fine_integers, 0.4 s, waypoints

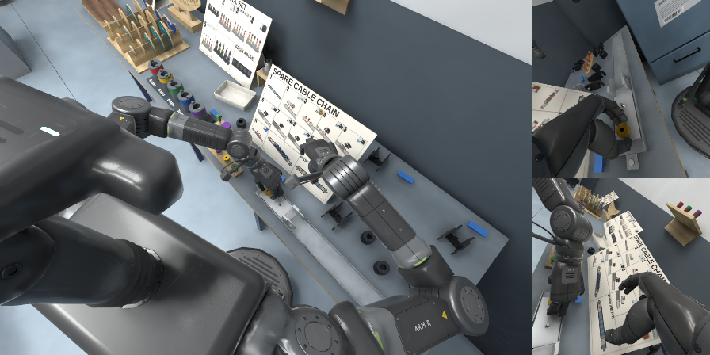R 410 -79 208, 14 11 -98, 76 63 17, 76, tips 15 1 124, 24 92 126, 7 92 125, -10 41 66, -22 39 60. L 349 29 29, 0 0 -100, 7 100 0, 29, tips 14 -24 125, 24 -68 125, 6 -69 126, -10 -43 57, -22 -42 51. Base. Camera 48 -163 817, 39 25 -88, 49 -87 -3
41004,-7913,20797,12939,27659,2367,7624,1475,78,12421,2410,9218,12571,682,9187,12500,-981,4062,6574,-2153,3946,5956,34933,2908,2906,1091,31384,43,2949,1436,-2428,12451,2398,-6813,12518,589,-6941,12572,-1006,-4293,5660,-2214,-4202,5095,0,0,0

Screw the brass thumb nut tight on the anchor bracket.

41020,-7904,20796,12938,27657,2363,7657,1459,89,12422,2408,9233,12569,680,9196,12502,-982,4062,6577,-2133,3947,5968,34938,2917,2903,1089,31384,43,3996,1534,-1888,12451,2396,-7367,12513,596,-7427,12572,-997,-4134,6456,-2139,-3971,5790,2,5,0
